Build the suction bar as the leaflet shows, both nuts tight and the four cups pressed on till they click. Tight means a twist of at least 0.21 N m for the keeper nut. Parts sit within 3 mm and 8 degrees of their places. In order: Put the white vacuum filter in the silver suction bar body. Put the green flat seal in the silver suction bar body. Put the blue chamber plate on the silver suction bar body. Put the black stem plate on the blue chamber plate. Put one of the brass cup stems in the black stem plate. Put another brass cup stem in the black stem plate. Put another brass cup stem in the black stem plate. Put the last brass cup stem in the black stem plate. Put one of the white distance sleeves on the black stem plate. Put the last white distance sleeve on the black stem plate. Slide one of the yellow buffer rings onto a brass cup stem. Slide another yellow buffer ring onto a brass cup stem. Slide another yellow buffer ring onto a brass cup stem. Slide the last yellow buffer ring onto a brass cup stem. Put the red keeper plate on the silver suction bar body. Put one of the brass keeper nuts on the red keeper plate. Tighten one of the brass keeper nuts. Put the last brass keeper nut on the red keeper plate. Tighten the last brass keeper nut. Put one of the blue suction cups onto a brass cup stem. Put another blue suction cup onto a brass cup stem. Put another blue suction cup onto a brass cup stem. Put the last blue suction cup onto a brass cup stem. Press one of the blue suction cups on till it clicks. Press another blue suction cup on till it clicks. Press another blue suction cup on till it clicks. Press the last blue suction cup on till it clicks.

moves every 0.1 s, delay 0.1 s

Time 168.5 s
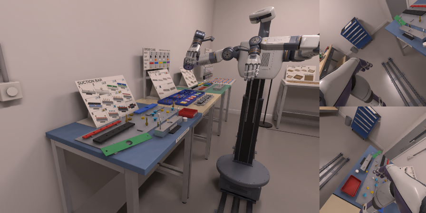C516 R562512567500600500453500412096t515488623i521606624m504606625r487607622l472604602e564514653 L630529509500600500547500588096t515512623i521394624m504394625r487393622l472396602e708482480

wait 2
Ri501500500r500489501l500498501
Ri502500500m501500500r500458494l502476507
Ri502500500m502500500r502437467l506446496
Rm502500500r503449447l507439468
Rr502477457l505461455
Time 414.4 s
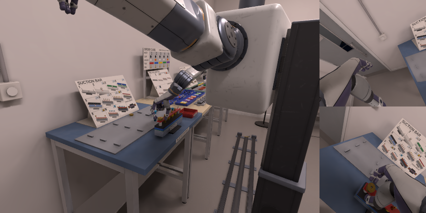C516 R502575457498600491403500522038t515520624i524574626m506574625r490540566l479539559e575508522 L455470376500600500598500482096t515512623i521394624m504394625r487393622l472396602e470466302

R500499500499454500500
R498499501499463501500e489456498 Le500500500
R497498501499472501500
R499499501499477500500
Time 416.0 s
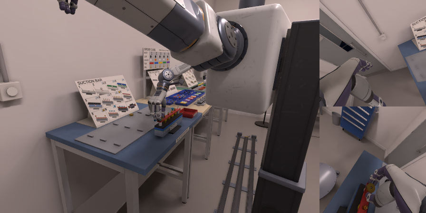C516 R501574457508600495447500415023t515526624i524564626m506565626r490540566l479539559e572497523 L455469376500600500598500482096t515512623i521394624m504394625r487393622l472396602e470466302

Rt500503499i499495498m500497498
Rt501513496i498489497m499493497r500500498l500501499
Rt502522492i497485495m499488495r500500497l500500497
Rt503525491i497484495m499486495l501500497
Rt503525491i497483495r500500497l501501497
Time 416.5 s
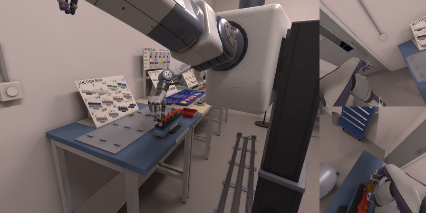C516 R501574457508600495447500415019t515529624i524563626m506563625r490541564l479539558e572497523 L455470376500600500598500482096t515512623i521394624m504394625r487393622l472396602e470466302

Rr500500497l501501498
Rm500487494l500500498
Rt504525491r500500497l500500498
hold
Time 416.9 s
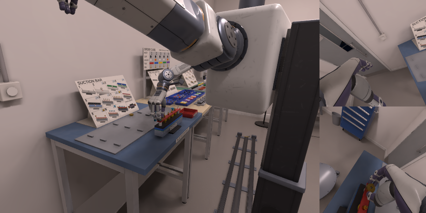C516 R501574457508600495447500415018t514529624i524562626m506562625r490540560l479540554e572497523 L455470375500600500598500482096t515512623i521394624m504394625r487393622l472396602e470466302

R501500501500501500500i498484494r500501497l500501498
R501500501500511500500
R501501501500523500500
R501500501500529500500r499501498l500501499
R501500501500529500500e508489503
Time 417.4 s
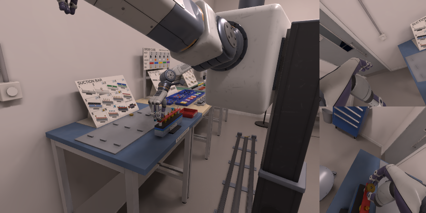C516 R501574457508600494435500424018t512529624i525561626m506563625r490541558l479540552e573494523 L455470376500600500598500482096t515512623i521394624m504394625r487393622l472396602e470466302

R501501500500529500500t508525491l500501499e515514504 Le500500500
R500501502500531500500
R500500503500533500500t508525491i497489496m499484493r500501499
R500500503500534500500
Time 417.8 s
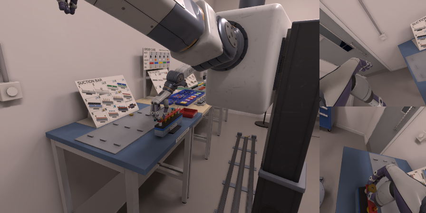C516 R502574456505599491410500455017t512530624i524558625m507565626r490542556l478542551e578497525 L455470375500600500598500482096t515512623i521394624m504394625r487393622l472396602e470466302

R500500503500534500500
R500500503500535500500
R500500504501531500500t510524491m498482492
R500500504501523500500
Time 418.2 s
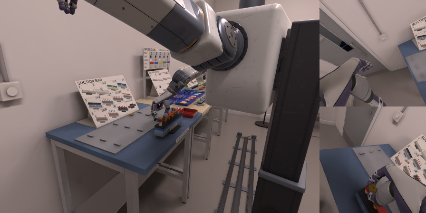C516 R502574456500599489400500499017t511530623i524558625m507566626r490543556l478542551e580509524 L455470375500600500598500482096t515512623i521394624m504394625r487393622l472396602e470466302

R500500501500490500500e502492502
Rt512524491m498481492
R501500502
hold
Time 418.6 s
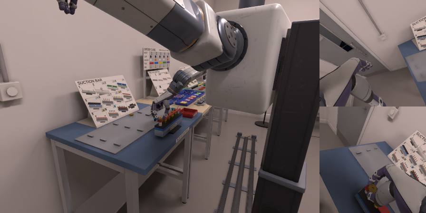C516 R502574456500599489400500500017t514530624i524558625m506565626r490543556l478542551e580509524 L455470376500600500598500482096t515512623i521394624m504394625r487393622l472396602e470466302

hold
R500500500500500500500
hold
hold
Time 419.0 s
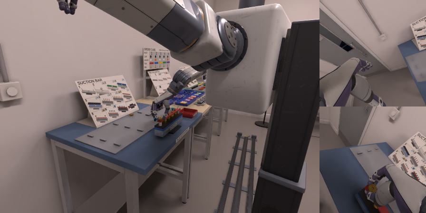C516 R502574456500599489400500500017t515530624i524558625m506565626r490543556l478542551e580509524 L455470375500600500598500482096t515512623i521394624m504394625r487393622l472396602e470466302

hold
R500500500500500500500
hold
hold
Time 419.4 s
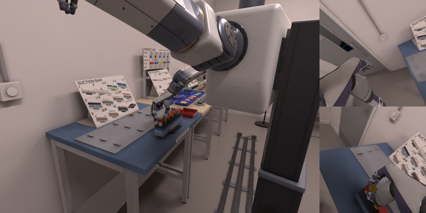C516 R502574456499599489400499499017t515530624i524558625m506565626r490543556l478542551e580509524 L455470376500600500598500482096t515512623i521394624m504394625r487393622l472396602e470466302

hold
Rt505518494i499493497m500488495
Rt502505499i500498499m500496499
Rt500499500i500501500m500501500
Rt500497500i499504500m499503500
Rt500495500i500507500m500505500r500500501
Rt501490500i500515500m500510499r500497503l500499501
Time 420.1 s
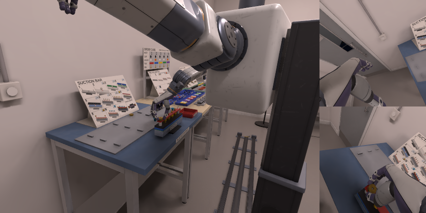C516 R502574456499599489400499499021t514527624i524560625m506567626r490543556l478542551e580509524 L455470376500600500598500482096t515512623i521394624m504394625r487393622l472396602e470466302

Rt501494500i500512500m500506499r500498506l501498505
Ri500507500r500499504l500498504
Rm500499500r500500506l501498504
Rl501498503
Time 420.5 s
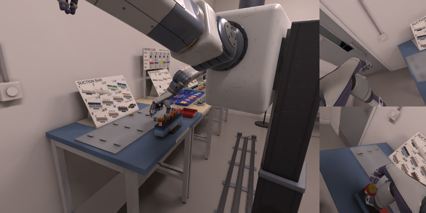C516 R502574456499599489400499499039t515520624i524574625m506574625r490540561l479540555e580509524 L455470376500600500598500482096t515512623i521394624m504394625r487393622l472396602e470466302

Rr500500504
Rl500500502
hold
Rr500500501
R500497500l500501501
